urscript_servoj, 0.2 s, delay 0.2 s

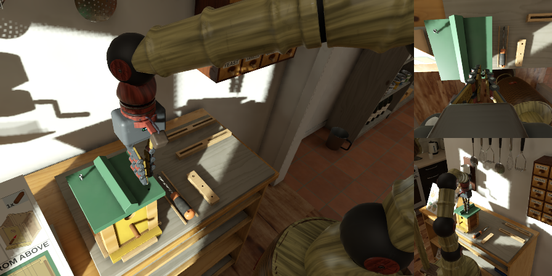R joints -21 -10 40 86 0 64 34, 497 180 253, 0 0 -100, -23 -97 0, 8. Torso joints 171. Base. Camera 169 435 739, 41 -62 -67, -78 -62 10
servoj([-0.3668, -0.1788, 0.6958, 1.5043, -0.0004, 1.1221, 0.5939])
rq_move(239)
set_torso([0.171])
set_base([0.000, 0.000, 0.0000])

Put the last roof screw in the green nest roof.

servoj([-0.3700, -0.1830, 0.7063, 1.5170, -0.0003, 1.1031, 0.5972])
rq_move(240)
set_base([0.000, 0.000, -0.0004])
